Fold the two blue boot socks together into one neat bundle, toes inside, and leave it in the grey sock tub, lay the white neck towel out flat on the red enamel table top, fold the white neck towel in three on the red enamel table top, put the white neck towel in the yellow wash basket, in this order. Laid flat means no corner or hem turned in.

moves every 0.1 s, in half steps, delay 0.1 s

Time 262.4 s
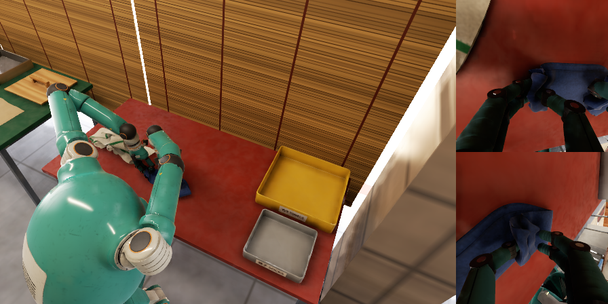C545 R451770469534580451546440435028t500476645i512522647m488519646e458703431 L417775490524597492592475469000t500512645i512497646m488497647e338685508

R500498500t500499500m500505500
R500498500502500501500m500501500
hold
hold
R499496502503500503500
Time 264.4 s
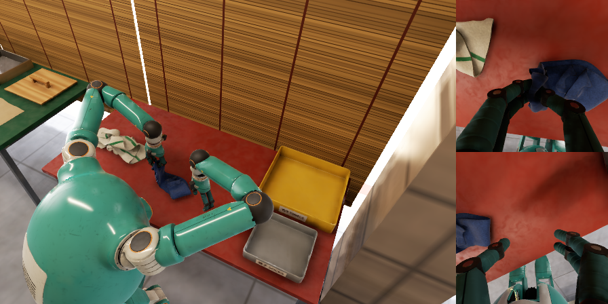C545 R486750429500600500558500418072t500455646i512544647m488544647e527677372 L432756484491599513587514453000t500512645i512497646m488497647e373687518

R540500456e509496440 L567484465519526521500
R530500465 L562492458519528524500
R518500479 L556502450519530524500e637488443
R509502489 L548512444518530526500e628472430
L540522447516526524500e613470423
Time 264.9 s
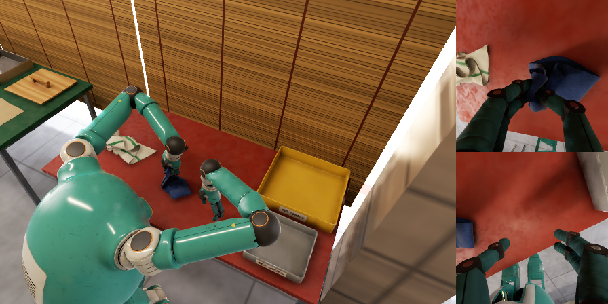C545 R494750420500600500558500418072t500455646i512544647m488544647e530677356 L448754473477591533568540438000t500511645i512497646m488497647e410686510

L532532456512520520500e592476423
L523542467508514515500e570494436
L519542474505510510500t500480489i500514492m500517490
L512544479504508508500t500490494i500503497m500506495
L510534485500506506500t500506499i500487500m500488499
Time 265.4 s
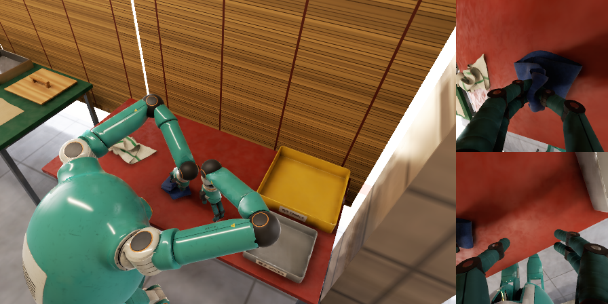C545 R494750419500600500558500418072t500455646i512544647m488544647e530677356 L455763463468583545550555433000t500511645i512497646m488497647e434683492

L505518491t500515501i500482501m500484499
Lt500517501i500478501m500480500
Lt500512501i500485501m500484500
L501498498498500499500t500504500i500492500m500491500
Li500498500
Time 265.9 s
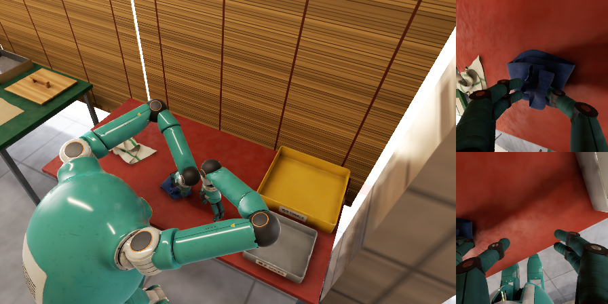C545 R494750419500600500558500418072t500455646i512544647m488544647e530677356 L456767462468583546548556432035t500527645i512475646m488476646e437687490

L500498500498500499500
L500498500
L501498498498500499500
L501498498
L501492498497500497500
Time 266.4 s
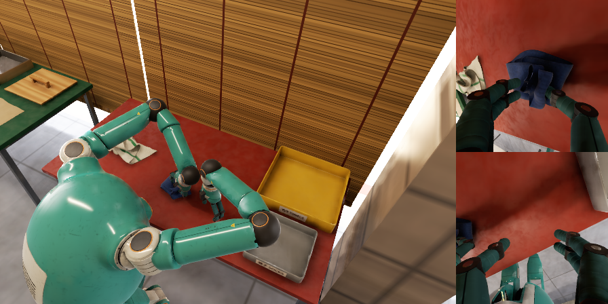C545 R494750419500600500558500418072t500455646i512544647m488544647e530677356 L457766461469584545549555432036t500527645i512474646m488474646e436686490

L505474491488500492500
R496500505 L506456490479500485500t500505500i500495500m500495500
R482504519503500503500 L495442503470500480500
R467508535505500504500 L474442528466500479500
R449512554506500505500 L447462563471500481500
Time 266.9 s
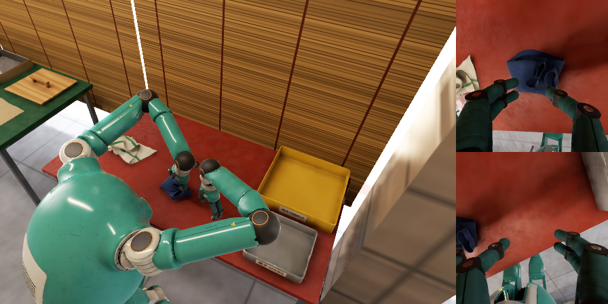C545 R492751422499600501558502418072t500455646i512544647m488544647e530677358 L457756461480593529554536424044t500531645i512470646m488470646e428681497

R439514566510500506500e488508573 L426484587479498488500e345490578
R435516571510500506500e485510576 L418494596484498491500e332496565
R436514569510500506500e481512575 L418492596485500490500e323500541
R435516568511500509500e479516571 L418494596485500490500e320504520
R435514568512500508500 L420492597485500490500e325504499
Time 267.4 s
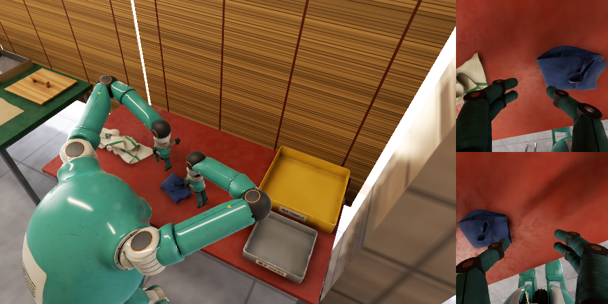C545 R476755440493599509558512419072t500455646i512544647m488544647e527680377 L437752484492599512557514419046t500532645i512469646m488469646e386678515

R439516566510500506500 L424494593485500493500e344506483
R445510558510500506500 L433492582488500492500e374502472
R459512542506500505500 L451496561490500494500e411504475
R475506526505500504500 L469496539e450498481
R488502514 L486498520498500499500
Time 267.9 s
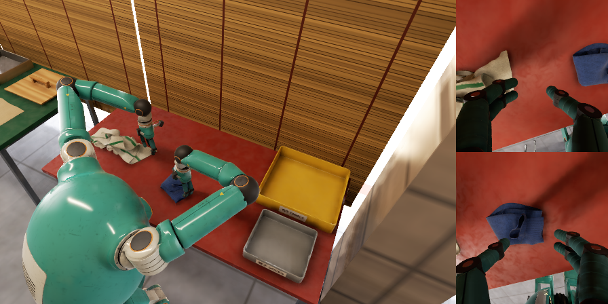C545 R461758455488598517557520420072t500455646i512544647m488544647e520684393 L419750504500600501558500418046t500532645i512469646m488469646e348679511

hold
L500500500
hold
R502504501
R496510507495500496500
R491520513491500492500
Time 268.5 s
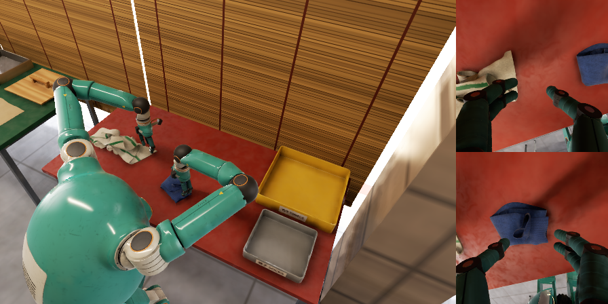C545 R461758456487598518557522420072t500455646i512544647m488544647e519685394 L418750506500600500558500418046t500532645i512469646m488469646e345679510

R486532522487500491500
R485542524487500491500
R492550512491500492500
R501550498
R510546485
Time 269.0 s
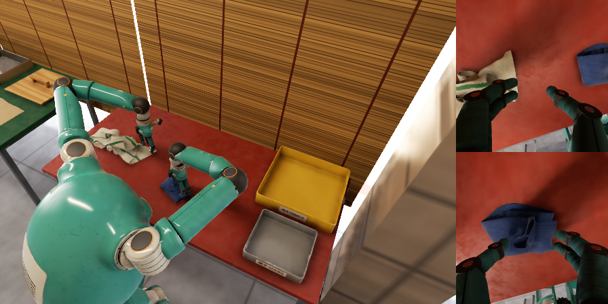C545 R458767460494600507558509419072t500455646i512544647m488544647e512689405 L418750506500600500558500418046t500532645i512469646m488469646e345679510

R512536479t500505500i500495500m500495500
R512522486
R504510495t500505500i500495500m500495500
R499506502t500505500i500495500m500495500
R497504503t500505500i500495500m500495500
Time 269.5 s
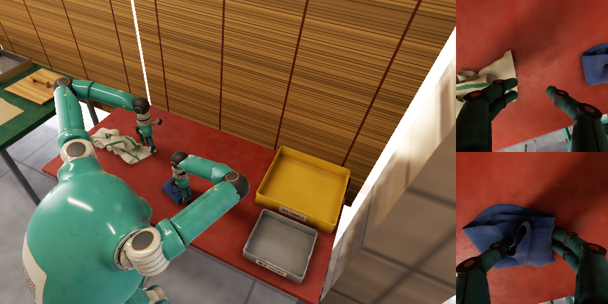C545 R460775457495600508558510419064t500458646i512539647m488540647e514693403 L418750506500600501558500418046t500532645i512469646m488469646e345679510

R496504505t500505500i500495500m500495500
R496504505t500505500i500495500m500495500
R497504503t500505500i500495500m500495500
R497504503t500505500i500495500m500495500
R496504505t500505500i500495500m500495500
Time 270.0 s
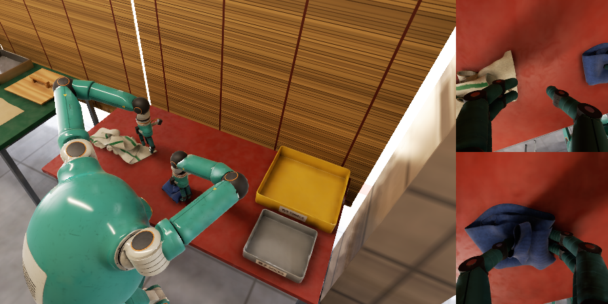C545 R459775458495600508558510419053t500463645i512533647m488533647e513694404 L418750506500600501558500418046t500532645i512469646m488469646e345679510

R496504505t500505500i500494500m500495500
R497506503t500505500i500494500m500494500
R497506503t500505500i500494500m500494500
R496506505t500505500i500494500m500494500
R496506505t500505500i500494500m500494500
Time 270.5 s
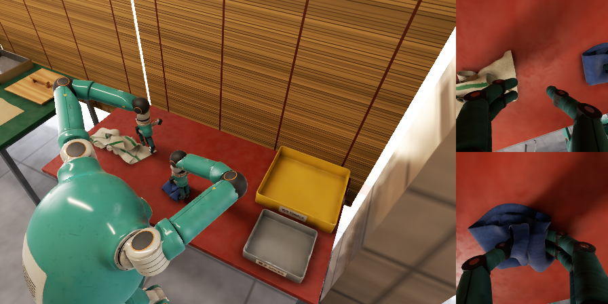C545 R459775459494599509558510419040t500468645i512525647m488525647e512694405 L418750506500600501558500418046t500532645i512469646m488469646e345679510

R497506503i500494500m500494500
R497506503t500504501i500494500m500494500
R497508503t500504500i500494499m500494499
R497508503t500504500i500493499m500494499
R497508503t500505500i500494499m500494499
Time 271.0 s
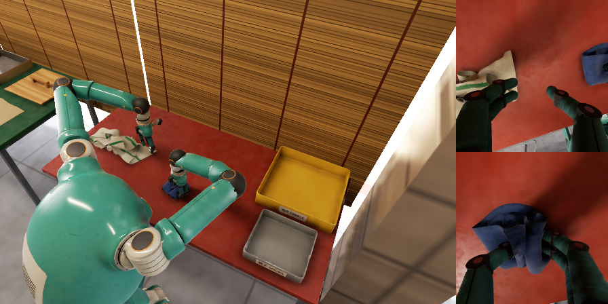C545 R458775461494599509558510419027t500473645i512518647m488518647e511694406 L418750506500600501558500418046t500532645i512469646m488469646e345679510

R497508503i500494500m500495500
R496510505i500495500m500496500
R496508505t500498500i500494499m500495500
R496500505496500499500i500493499m500495500
R495494506m500494500
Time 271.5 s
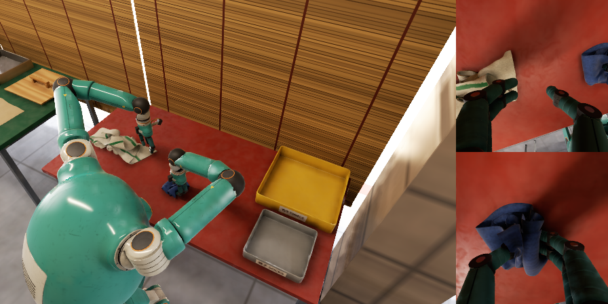C545 R457775462494599509558510419019t500477645i512513647m488512647e510694407 L418750506500600501558500418046t500532645i512469646m488469646e345679510

R496496505i500494500m500494500
R499498502498500499500t500499500i500494499m500494499 L500500500
Ri500493499m500493499
Ri500493499m500493499
Rt500500501i500493499
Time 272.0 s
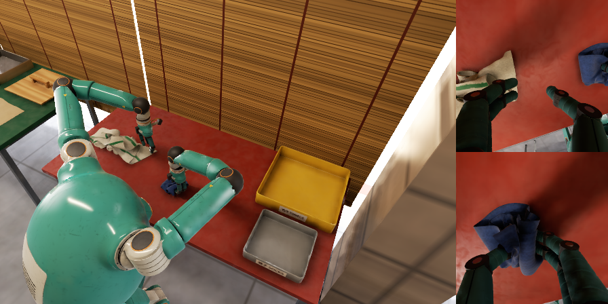C545 R456774462495600507558509419018t500471645i512507647m488506647e509694408 L418750506500600501558500418046t500532645i512469646m488469646e345679510

Rt500508498i500494497m500495497
Rt500502500i500496499m500497499
R497490503498500499500t500504499i500495498m500496499
R492460509495500496500t500512497i500489495m500490496
R491434513494500495500t500521493i500483491m500484492
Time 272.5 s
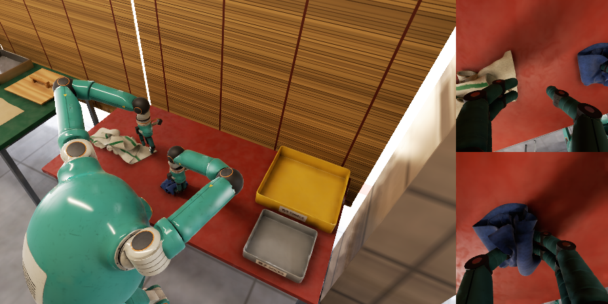C545 R456773463495600506558508419016t500470646i512504647m488503647e509693408 L418750506500600501558500418046t500532645i512469646m488469646e345679510

R494422513494500495500t500504499i500497499m500497499
R506420505493500496500t500511497i500492496m500492496
R526422491494500498500t500520493i500486492m500486492
R549430473497500497500t500524491i500483490m500483490e524454463
R567442458t500523492i500483491e542460441
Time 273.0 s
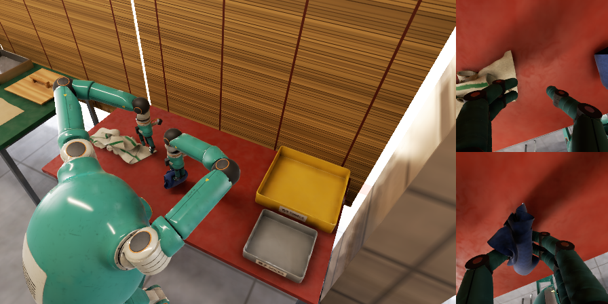C545 R457754464499600501558502418010t500473645i512501646m488500646e506683408 L418750506500600500558500418046t500532645i512469646m488469646e345679510

R579450447498500499500t500522492m500484491e552470426
R586458442e553478419
R588460443
R587464440498496499500
R590468440498494499500
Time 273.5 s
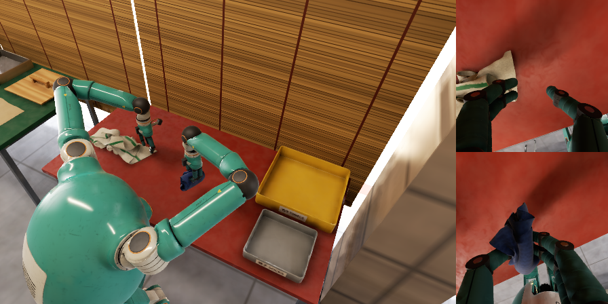C545 R478740450500600501558501418009t500474645i512500646m488500646e519675389 L418750506500600500558500418046t500532645i512469646m488469646e345679510

R593476440497494497500
R596480440497492497500
R596484440497488497500e521500413
R600488438497488497500e514498415
R600494438498486496500e510504420
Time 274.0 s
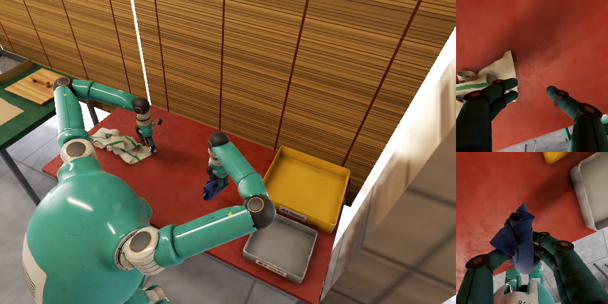C545 R503734434501600499564499423009t500474645i512500646m488500646e528674365 L418750506500600500558500418046t500532645i512469646m488469646e345679510

R601498439497484495500e508510426
R601500439497482495500e503508434
R604502439497482495500e500508432
R603502438497482495500e498510441
R603502438497482495500e497512448
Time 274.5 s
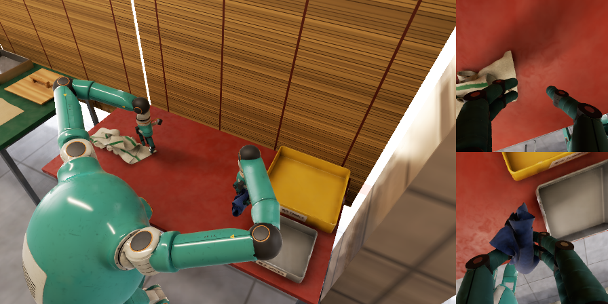C545 R531733417505600498574495433009t500474645i512500646m488500646e530676344 L418750506500600501558500418046t500532645i512469646m488469646e345679510

R603500438495482496500e497510458
R603500438495482493500e494504461
R603502438495482493500
R600502441495482496500
R597502441495484496500
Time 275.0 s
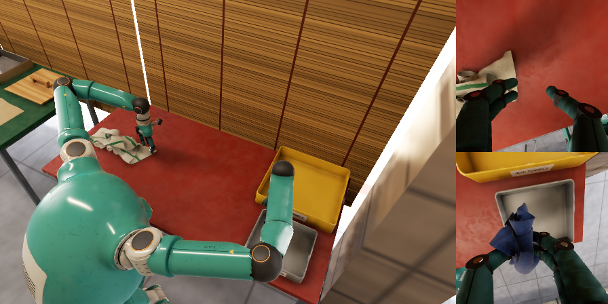C545 R558733400510599495584489446009t500474645i512500646m488500646e529678333 L418750506500600501558500418046t500532645i512469646m488469646e345679510

R585502449497486495500
R564500462498488496500
R539500476497492497500
R519500490
hold
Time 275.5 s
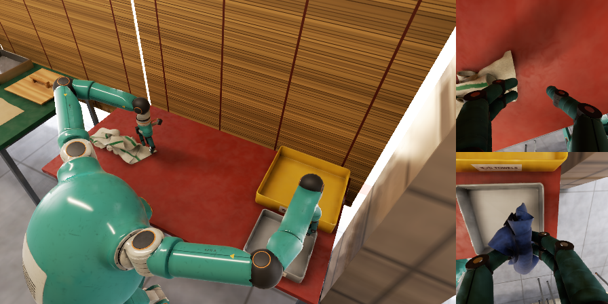C545 R578734388513599494589486456009t500474645i512500646m488500646e529680331 L418750506500600501558500418046t500532645i512469646m488469646e345679510

hold
hold
hold
hold
hold
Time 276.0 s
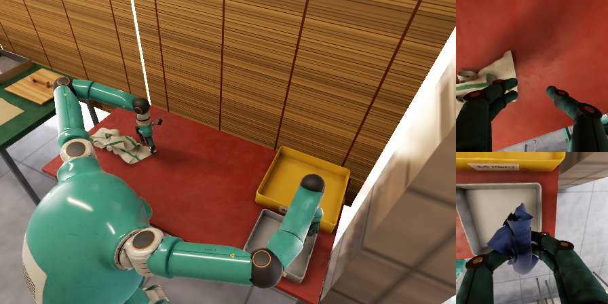C545 R579734388513599493589485456009t500474645i512500646m488500646e529680331 L418750506500600501558500418046t500532645i512469646m488469646e345679510

hold
hold
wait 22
R500512500500498497500
R500526500498498496500
R498548499496500492500
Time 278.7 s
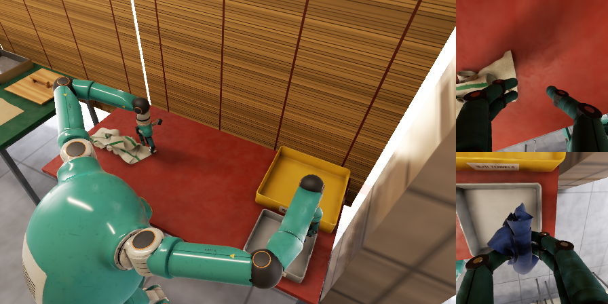C545 R579735388515599493589484457009t500474645i512500646m488500646e529681331 L418750506500600501558500418046t500532645i512469646m488469646e345679510

R497566500495500488500
R493576502491500482500e502510501
R489576507490500478500e505512507
R480570512486500473500
R470566514485500469500
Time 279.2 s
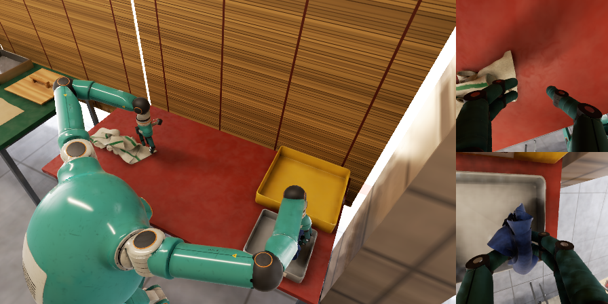C545 R578753389529594485585467458009t500474645i512500646m488500646e530684330 L418750506500600500558500418046t500532645i512469646m488469646e345679510

R463554519488498471500
R459546518490498478500
R459538518492500485500
R460534519493500489500t500521493i500484491m500484491
R469526515495500493500t500515496i500495496m500495496
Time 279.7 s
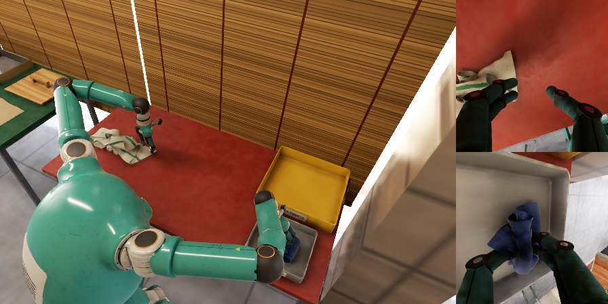C545 R568766393548584476576446463009t500474644i512500646m488500646e532689337 L418750506500600501558500418046t500532645i512469646m488469646e345679510

R478516510498500496500t500503499i500515500m500515500
R488508505t500495501i500528500m500528500
R496502502t500492501i500525500m500526500
R500498500t500491501i500522499m500522499
R500498500t500496501i500509500m500509500
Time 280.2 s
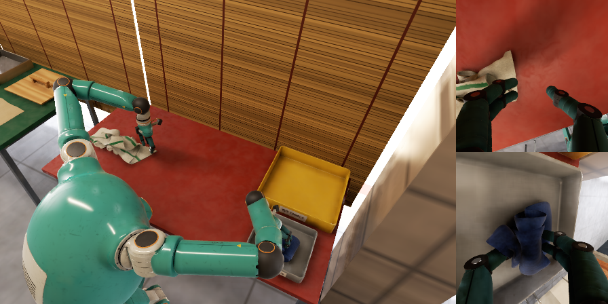C545 R564769395551583476574444464039t500470645i512526647m488526647e533692341 L418750506500600501558500418046t500532645i512469646m488469646e345679510

R499498502t500499500i500503500m500503500
hold
R499498502t500501500i500499500m500499500
hold
R497496500
R493490502
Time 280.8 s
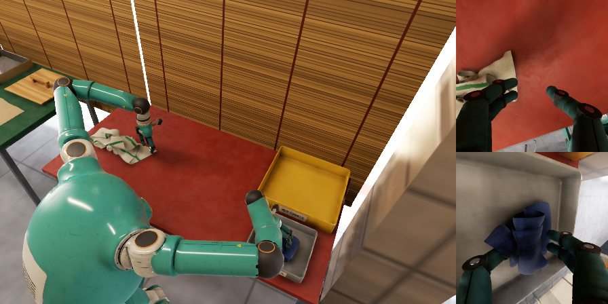C545 R564768396551583476574444464046t500468646i512532646m488532646e533692341 L418750506500600500558500418046t500532645i512469646m488469646e345679510

R478466510502500504500
R460440519504500508500
R441428526507500514500
R427434527510500522500e493464499
R412446530516502534500e493466489
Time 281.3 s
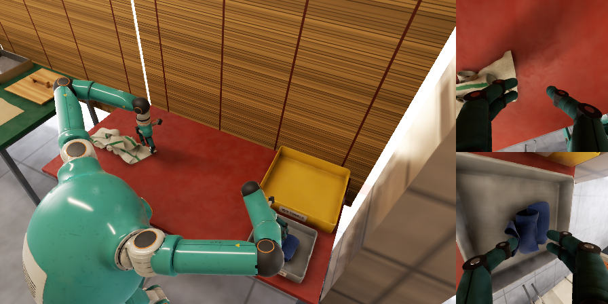C545 R555758399546586478577449462046t500468646i512531646m488531646e532687341 L418750506500600501558500418046t500532645i512469646m488469646e345679510

R400456531521502544500
R394466528522500548500
R400472528521500547500
R422480523516500537500
R450486515512500526500
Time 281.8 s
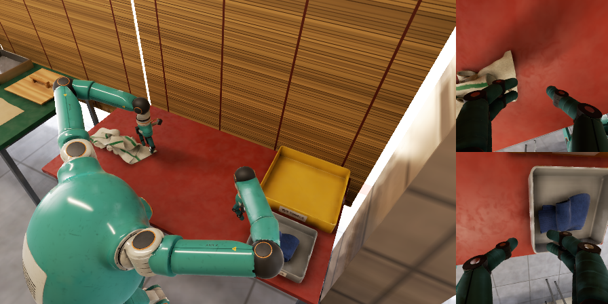C545 R529747407512599495589487457046t500468646i512531646m488531646e531681337 L418750506500600500558500418046t500532645i512469646m488469646e345679510

R475494508
hold
R497500500500500503500
R500500500
hold
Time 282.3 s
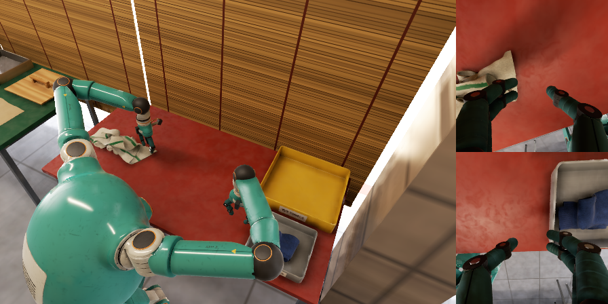C545 R522745409500600500590500456046t500468646i512531646m488531646e530681336 L418750506500600500558500418046t500532645i512469646m488469646e345679510

hold
hold
B500501501
B499505505
B497510511
B495516517
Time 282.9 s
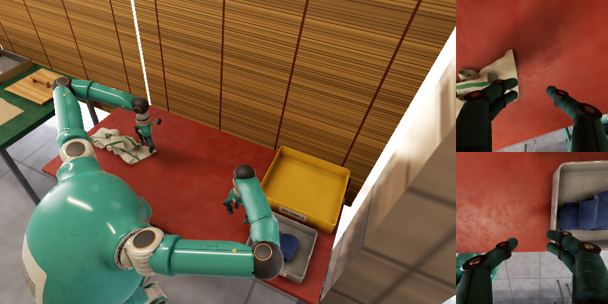C545 R521745411499600500590501457046t500468646i512531646m488531646e530682337 L417750506500600501558500419046t500532645i512469646m488469646e344679510

B494521522
B493526526
B491529530
B490532534
B489534537
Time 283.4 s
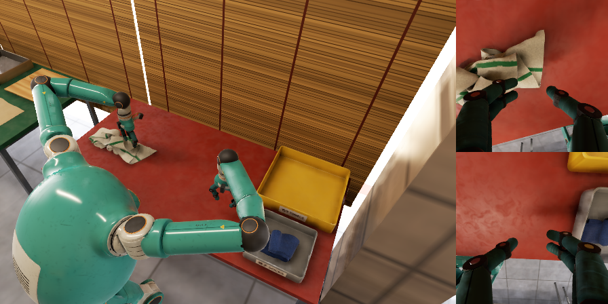C545 R506745429499600500594500466046t500468646i512531646m488531646e523682354 L393750515500600501566500425046t500532645i512469646m488469646e323679511

B489535538
B489536538
B489536538
B489536538
B490534536
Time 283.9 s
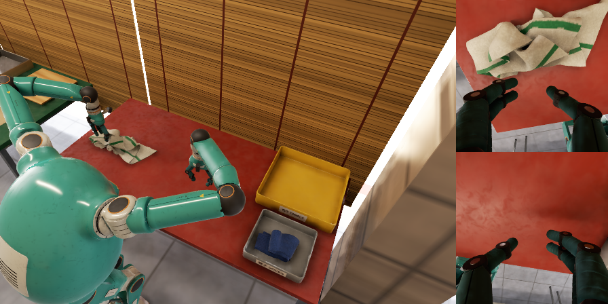C545 R480745454500600500598500480046t500468646i512531646m488531646e508682382 L357750522500600501576500435046t500532645i512469646m488469646e288679509

B490531533
B491528530
B493524526
B495520521
B496515516
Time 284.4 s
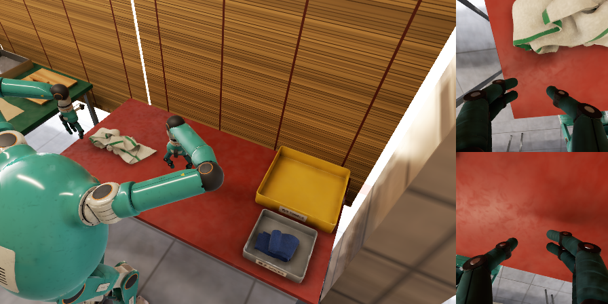C545 R458745470500600500600500491046t500468646i512531646m488531646e493682403 L327750524500600501583500444046t500532645i512469646m488469646e259679503

B497509510
B499504504
hold
hold
hold
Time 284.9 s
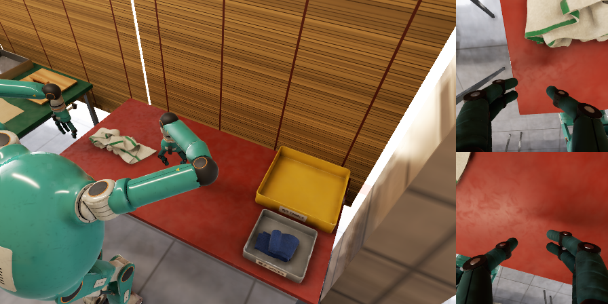C545 R453745474500600500600500493046t500468646i512531646m488531646e488682409 L321750524500600501584500446046t500532645i512469646m488469646e251679501

hold
R494500505500504500500t500504500i500497500m500497500 L504500503500492500500t500497500i500503500m500502500
R488504515500508500500t500503499i500498500m500498500 L510498506500482500500i500502500
R476506528500512500500t500511498i500492499m500493499 L519498510500468500500t500490498i500507499m500507499
R466508538501518502500t500502500i500499500m500499500 L526498516500456500500t500498500i500501500m500501500
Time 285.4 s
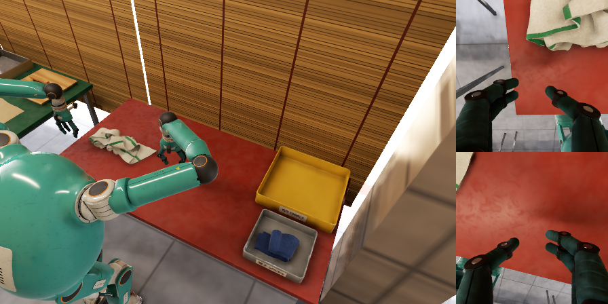C545 R451746476500600500599500489041t500471645i512529646m488529646e488682411 L322750525500600500589500454042t500529645i512471646m488471646e252679502

R461508545501522502500t500508498i500493499m500494499 L533496519500446500500t500492498i500507499m500506499
R458510549503524501500t500496501i500500501m500500501 L535496520500442500500t500503501i500499501m500499501
R455510548503524501500 L535496520501442502500
R455510548501524502500 L533496521501440502500m500498501
R454510551501524502500i500501500e473502557 L535496520502440499500e533494521
